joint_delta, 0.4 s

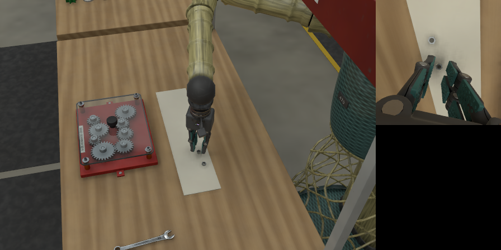R joints 98 36 77 114 93 80 14, 652 -46 47, 0 0 -100, 89 -45 0, 24. Torso joints 621. Base. Camera 904 879 1090, -16 -69 -71, -98 22 0

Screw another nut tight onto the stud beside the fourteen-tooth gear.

R499499500499499499501500 B500500500
